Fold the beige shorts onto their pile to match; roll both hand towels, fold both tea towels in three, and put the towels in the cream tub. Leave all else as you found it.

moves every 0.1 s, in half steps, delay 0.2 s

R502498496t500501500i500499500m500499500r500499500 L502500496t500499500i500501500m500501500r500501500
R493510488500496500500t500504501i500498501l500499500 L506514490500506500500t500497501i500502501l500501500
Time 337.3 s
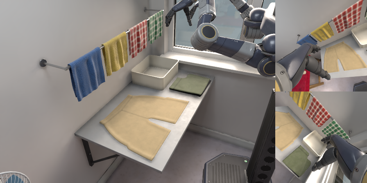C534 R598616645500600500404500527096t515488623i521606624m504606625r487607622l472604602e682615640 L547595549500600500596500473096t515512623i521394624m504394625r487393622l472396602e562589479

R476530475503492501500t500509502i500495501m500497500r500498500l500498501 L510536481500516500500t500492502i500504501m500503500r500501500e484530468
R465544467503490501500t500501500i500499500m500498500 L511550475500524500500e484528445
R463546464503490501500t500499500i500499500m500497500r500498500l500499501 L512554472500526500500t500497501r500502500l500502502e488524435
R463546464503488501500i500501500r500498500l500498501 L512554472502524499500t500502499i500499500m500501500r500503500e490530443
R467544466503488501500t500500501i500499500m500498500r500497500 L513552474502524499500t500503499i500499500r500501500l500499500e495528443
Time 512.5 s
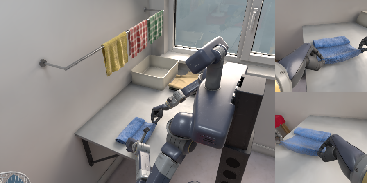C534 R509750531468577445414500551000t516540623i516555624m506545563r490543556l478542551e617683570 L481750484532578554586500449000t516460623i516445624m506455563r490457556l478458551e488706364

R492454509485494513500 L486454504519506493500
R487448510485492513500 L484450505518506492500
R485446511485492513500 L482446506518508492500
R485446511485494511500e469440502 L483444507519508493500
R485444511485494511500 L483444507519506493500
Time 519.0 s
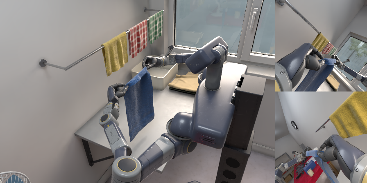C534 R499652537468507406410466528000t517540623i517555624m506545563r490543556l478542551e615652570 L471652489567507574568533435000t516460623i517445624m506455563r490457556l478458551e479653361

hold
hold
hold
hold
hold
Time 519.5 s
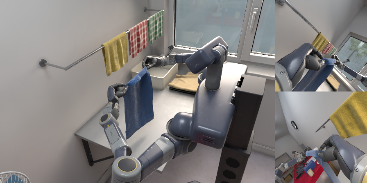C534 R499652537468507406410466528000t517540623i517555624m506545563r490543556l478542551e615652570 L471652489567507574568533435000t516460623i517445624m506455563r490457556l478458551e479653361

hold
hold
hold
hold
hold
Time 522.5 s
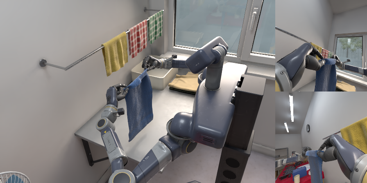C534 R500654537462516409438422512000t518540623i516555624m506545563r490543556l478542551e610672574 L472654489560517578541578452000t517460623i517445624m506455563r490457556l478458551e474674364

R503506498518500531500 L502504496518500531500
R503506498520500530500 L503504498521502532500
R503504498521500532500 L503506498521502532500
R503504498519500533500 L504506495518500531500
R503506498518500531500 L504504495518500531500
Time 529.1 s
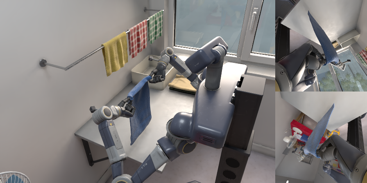C534 R505671534449479416497598478000t524543622i516555624m506545563r490543556l478542551e588705570 L476671486548480585482403487000t522458622i516444624m506455563r490457556l478458551e471700381

R504506500518502531500 L502506496518500531500
R504504500518502531500 L504504495518500531500
R505504497520500530500 L504504495520498530500
R503504498520500530500 L502506496520498530500
R504504500518500531500 L502506496518500531500
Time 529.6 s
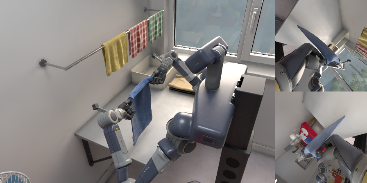C534 R506672534456480413467594495000t525543622i516555624m506545563r490543556l478542551e590712565 L477672485554480582511405470000t522458622i516444624m506455563r490457556l478458551e475706379

R506504499518500531500 L504504495518500531500
R505506497518502531500 L505504497518500531500
R503506498517502529500 L505504497518500531500
R503504498517500529500 L502504496518500531500
R506504499518500531500 L502504496518500531500
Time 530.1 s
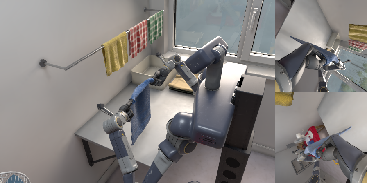C534 R507674533461483410441580511000t525543622i516555624m506545563r490543556l478542551e591719559 L478674485560483578538420454000t523458622i516444624m506455563r490457556l478458551e481714379

R506504499518500531500 L504504495520500530500
R503504498518500531500 L504504495520500530500
R505504497518500531500 L504504495518500531500
R506504499518502531500 L502506496517498529500
R504504500520502530500 L503504498517500529500t497472485
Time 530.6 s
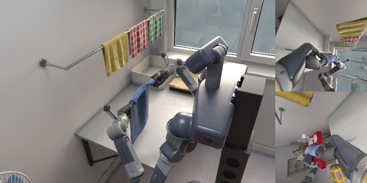C534 R507676533466488407420556522000t525543622i516555624m506545563r490543556l478542551e591727551 L479676484564488576559444441000t523458622i516444624m506455563r490457556l478458551e489723381

R503504498519500528500 L504502495517500529500
R503502498510500517500 L502502496513500518500
hold
Ri507469482 L501500497500500500500
hold
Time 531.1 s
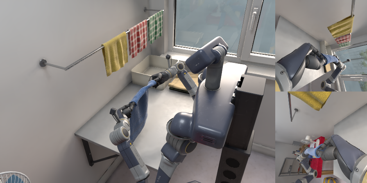C534 R508677532467493406410533529000t526544622i516555624m506545563r490543556l478542551e591732544 L479677484566493574569467435000t524457622i516444624m506455563r490457556l478458551e497730384

hold
hold
hold
hold
hold
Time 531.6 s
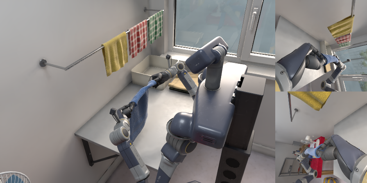C534 R508677533467493406410533529000t526544622i516555624m506545563r490543556l478542551e591732544 L479677484566493574569467436000t524457622i516444624m506455563r490457556l478458551e497730384

hold
hold
hold
hold
hold
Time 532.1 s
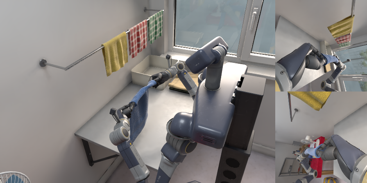C534 R508677533467493406410533529000t526544622i516555624m506545563r490543556l478542551e591732544 L479677484566493574569467436000t524457622i516444624m506455563r490457556l478458551e497730384

hold
hold
hold
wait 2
R540518477 L539518475
R574536457 L573536455
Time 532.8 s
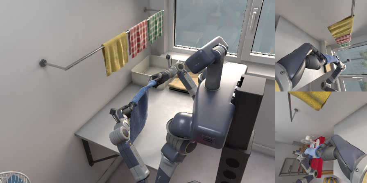C534 R508677533467493406410533529000t526544622i516555624m506545563r490543556l478542551e591732544 L479677484566493574569467436000t524457622i516444624m506455563r490457556l478458551e497730384

R580538454501500502500 L579538452
R564536463 L565536460
R542536476 L541536474
R522534487 L522534487
R506528499502498499500 L505528497497502502500
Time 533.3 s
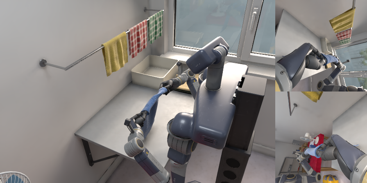C534 R524686523467493406410533529000t526544622i516555624m506545562r490543556l478542551e593741523 L496686474566492575569467436000t524457622i516444624m506455563r490457556l478458551e523741393

R491524508505498497500 L491524505495502503500e499500505
R476522514507498496500 L477522511493500504500e475496473
R467518519506500499500 L466520517494500506500
R464518521505502497500 L461520520496500505500
R462520522505500497500 L459520521495500503500
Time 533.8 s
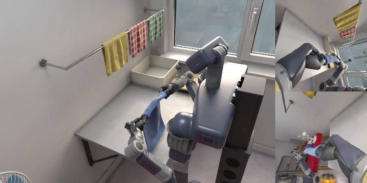C534 R522694525468496405411534529000t526544622i516555624m506545563r490543556l478542551e592743518 L493694476566497575570466437000t524457622i516444624m506455563r490457556l478458551e530744402

R463522524507500496500 L461522520493498504500
R463526524509502495500 L462526522493498504500e455482466
R461528525507502496500 L460528523493500504500
R460530523507502496500 L457530522493500504500
R458532524509502495500 L456534523493498504500
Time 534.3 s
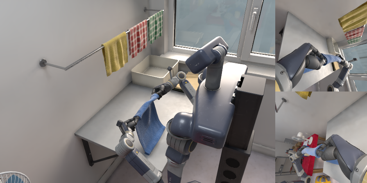C534 R511701531468504405412535531000t526544622i516555624m506545563r490543556l478542551e592741526 L482701482567504574571465438000t524457622i516444624m506455563r490457556l478458551e517740391

R459534526510500497500 L456536523491498505500
R459538526511500496500 L458538524491498508500
R458544524511502496500 L458542524491498508500
R458548524513502495500 L457548525489500509500
R458550527513500495500 L455552526490500510500
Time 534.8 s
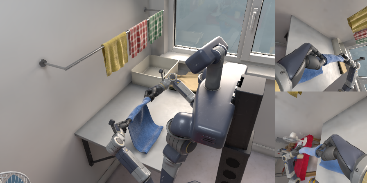C534 R498711538468513406413536534000t526544622i516555624m506545563r490543556l478542551e590738534 L470711489566513574573464441000t524457622i516444624m506455563r490457556l478458551e506735388

R458552527513500495500 L457554525490498510500
R457554525513500495500 L458554524489498509500
R460552523513502495500 L460552523489500509500
R462550522513502495500 L459550521489500509500
R464546521514500496500 L461546520490500510500
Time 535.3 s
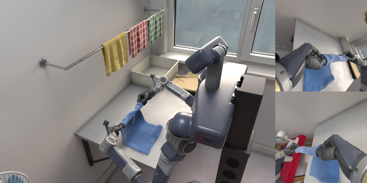C534 R486727546470526408415536538000t526544622i516555624m506545563r490543556l478542551e585734541 L458727497565526571575464445000t524457622i516444624m506455563r490457556l478458551e496731390

R465544520514500496500 L464544521490500510500
R465542520516500495500 L465542520490500510500
R465540520516498495500 L467542519490500510500
R467538519514500496500 L469540518488500511500
R469538518514500496500 L470538520488500511500
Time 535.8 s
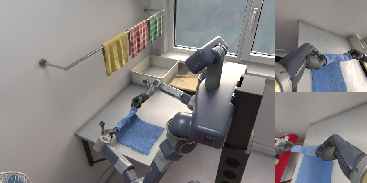C534 R475740552472539412416534542000t526544622i516555624m506545563r490543556l478542551e579731547 L447741503563539567578466447000t524457622i516444624m506455563r490457556l478458551e487727395

R471538517516500495500 L470538520490500510500
R471536517516500495500 L471538517490500510500
R471536514513500495500 L472536516490502510500
R475532512513498495500 L476532514490502510500
R486518508 L486518508492500507500
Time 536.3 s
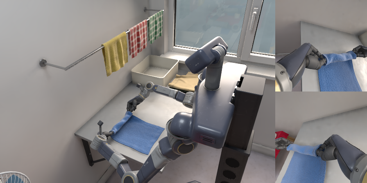C534 R466752557475552418417532545000t526544622i516555624m506545563r490543556l478542551e572726552 L438752508559552562580468449000t524457622i516444624m506455563r490457556l478458551e480723401

hold
R502498499503502501500
hold
hold
R507502496 L507502496
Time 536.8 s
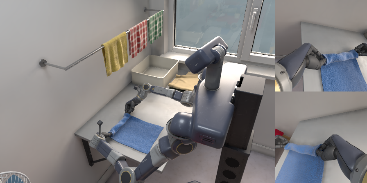C534 R463756559477557421417531546000t526544622i516555624m506545563r490543556l478542551e568724553 L435756510558557559581469450000t524457622i516444624m506455563r490457556l478458551e477720405

R512504493t495528485i507470483 L512506493
R510502494t493519491i504477489m500500502r500499502l500499501 Lt495481491i504523489m500500502r500501502l500501501
R505498497t491502498i501493497m500499507r500499503l501498506 Lt493497498i501507497m500500504r500501504l501502505
Rt489490502i499505501r500498508l501498505 L501498497t491509502i499496501m500502508r500504507l501503506
Rt488488502i499507501m500499509r500499505l501499507 Lt490511502i498494501m500501509r500502507l501502507
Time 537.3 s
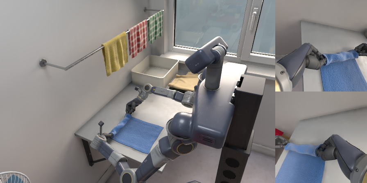C534 R465757558476557421417531547000t526543622i516555625m506545564r490542557l478541551e570725552 L436757509558557559581469450000t524457622i517444625m506455564r490457557l478459551e478721404

Rt488488502i499507501 Lt491510502i499494501r500501505
Rt495493501r500500502l500500502 Lt497506501m500500502r500499503
Rt500498500i500501500l500500501 Lt500501500i500499500m500500501r500500502
Rt502501500r500500502
R505498504i500499500r500500502 L499498494
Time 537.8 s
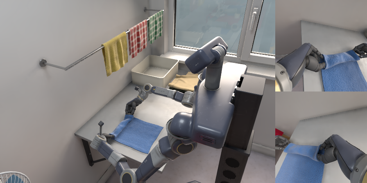C534 R465757558476557421417531547008t513530624i515563626m506543574r490541564l479539559e570725552 L436757509558557559581469450007t514469625i515438625m506457573r490459565l479461559e478721404

R508498509t501501500 L496496489t501500500
R510496513 L494494485
R511494515 L493494483
R512494516 L491494480
R513494518 L490494478
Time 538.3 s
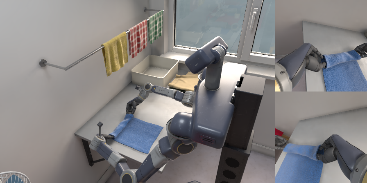C534 R466756560477557421417531547006t515531624i516562626m506543574r490541566l479539560e570725553 L435756506558557559581469450006t515468624i515438625m506457574r490460566l479461559e478721403

R516490520 L489490477
R518488522 L487488473
R518484527 L483484471
R518482527 L486484471
R512488516 L492490482
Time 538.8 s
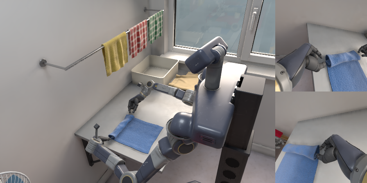C534 R470754566476557421417531547006t515531624i516562626m506543574r490541566l479539560e571723555 L431754500557557559581469451006t515468624i515438625m506457574r490460566l479461559e478721400

R506496506
L502498499
L502498499
hold
hold
hold
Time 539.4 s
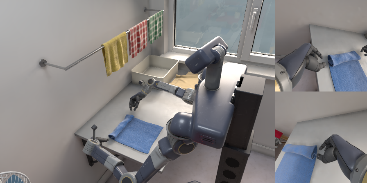C534 R472752570477557421417531547006t515531624i516562626m506543574r490541566l479539560e572722556 L429752497558557559581469450006t515468624i515438625m506457574r490460566l479461559e478720398

L502496499
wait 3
R516452491470506492500t500497500i499503500 L511474491505494472500t500503500i500497500
R529404486439512487500t500496500i499504500 L520450484511488443500t500505500i500496500
R535390484431512485500t500494500i499506500 L523442480513486435500t500506500i499495500
R536396482430512483500t500497500i500504500 L524446481513486435500t500504500
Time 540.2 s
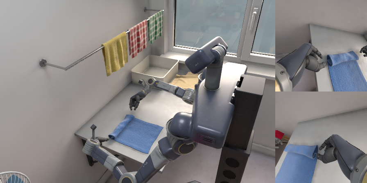C534 R473748569476550416419537545007t515531624i515562626m506543574r490541566l479539560e572721557 L430750496561551561579463451007t515469624i516437625m506457574r490460566l479461559e477719398

R536400482429512481500t500495500i500506500 L524448481511486436500t500505500i499494500
R535406480426510480500 L527452482509488432500
R534410475419500468500 L530454485504494419500i500497500
R531410470412488456500 L533454490498502404500
R529412467411480450500 L535456493495506399500
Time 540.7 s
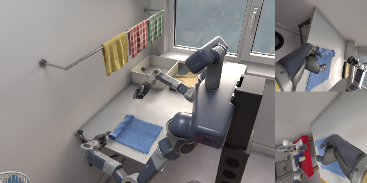C534 R482718564468492405433572517018t515524624i515570626m506543574r490541566l479539560e576720559 L437733492568500573549426454019t515476624i515430625m506457574r490460566l479461559e479720395

R528418465408478449500 L539458496494506397500
R526430462408480449500 L540464498494506397500
R523440464412478447500 L537470500491508401500
R518448471428472440500 L531472501476512410500
R512456477447462433500 L524474502460520419500
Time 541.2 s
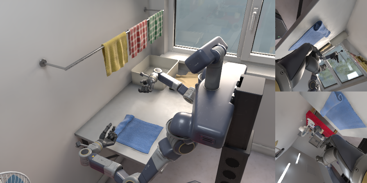C534 R489693556462436433475577441019t515523624i515571626m506543574r490541566l479539560e575722557 L446719491542446573465416458020t515477624i515429625m506457574r490460566l479461559e481723397

R509462479457458430500 L521478504455524422500
R507468480456456428500 L519480505455524422500
R508474486456456428500 L515484503453524423500
R506482490459458429500 L509486499453524423500
R504488495463460424500 L506490499453524423500
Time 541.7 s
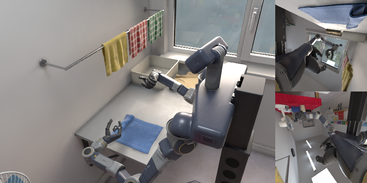C534 R492681550437440451538531413019t515523624i515571626m506543574r490541566l479539560e575721557 L451713492511454588408461491020t515477624i515429625m506457574r490460566l479461559e481723397

R504490500468460421500 L503492498453522423500
R503492501470460420500 L501494497453520423500
R501494502469460419500 L499494498452520421500
R499492503470460420500 L499494498452520421500
R499494503471462422500 L498494501453518423500
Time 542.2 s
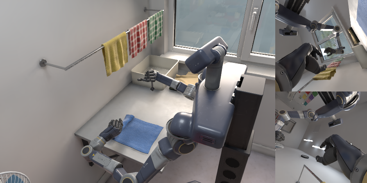C534 R492679549425475439566461436019t515523624i515571626m506543574r490541566l479539560e574716562 L452712493510490599408536513020t515477624i515429625m506457574r490460566l479461559e478720397

R496500498466482430500 L499498503455510427500
R495508496463502436500 L499500505458504432500
R492518493462512439500 L500504512459500434500
R485526495465514439500 L498510517458498432500
R481534495465514439500e558516480 L495516519460498431500
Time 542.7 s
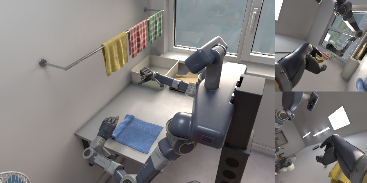C534 R491681549434503425529409471019t515523624i515571626m506543574r490541566l479539560e580715563 L452713494528520594458590494020t515477624i515429625m506457574r490460566l479461559e479720394

R479538496464516442500e559512482 L492520518462496434500
R478548494472532452500 L495524519467480443500
R477556492484550461500 L497526518474464451500
R477564492490556467500 L498530517477456456500
R475574493492558466500 L495536519476454458500
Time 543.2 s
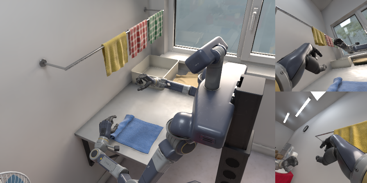C534 R484692548427518434473404503019t515523624i515571626m506543574r490541566l479539560e597722556 L450718499538532587519589459020t515477624i515429625m506457574r490460566l479461559e483721387

R471580498492558466500 L491540521476456458500
R471580503489554465500 L489540518474458459500
R476572507487534457500 L487536514467468471500
R479564512483514450500 L487530510459478482500
R477564516478506446500e458350642 L486530512454484485500
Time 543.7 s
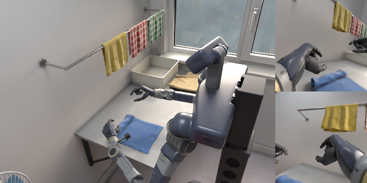C534 R476713549412541475453419534019t515523624i515571626m506543574r490541566l479539560e608728544 L448729505517540590569560460020t515477624i515429625m506457574r490460566l479461559e492725380

R472572516475506441500e423338623 L485534513451484482500
R471578514475506436500e391328595 L483536514449484483500
R473580513475506436500e360314562 L482536513447484484500
R479562515479506448500 L483526510455484487500
R488524511491504473500
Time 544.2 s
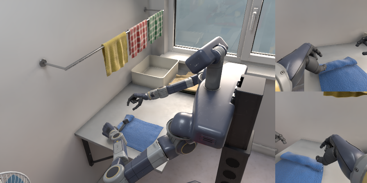C534 R470735552442575468423463552019t515523624i515571626m506543574r490541566l479539560e593689576 L444740508513573567585527454020t515477624i515429625m506457574r490460566l479461559e463688387

L500500500493498500500
hold
R502498496500500500500
R500500500
hold
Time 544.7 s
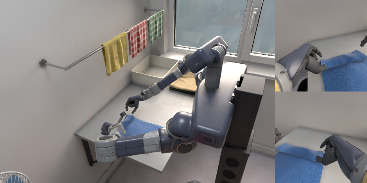C534 R468743554461584462418487556019t515523624i515571626m506543574r490541566l479539560e575667578 L441744509514584552589512456020t515477624i515429625m506457574r490460566l479461559e457667402

hold
hold
R502498496
R502498496
L501498497
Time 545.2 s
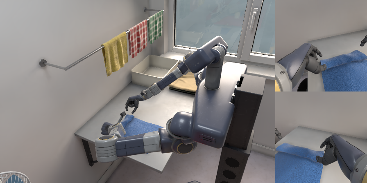C534 R468744554461584462418488556019t515523624i515571626m506543574r490541566l479539560e575667578 L441744509514584552589512456020t515477624i515429625m506457574r490460566l479461559e457667402

hold
hold
R503518498t500498500i500501500 L504516502t500501500i500499500
R505536497t500497500i500502500 L506534506t500502500i500498500
R505538497 L506538506
R503532498 L502532503
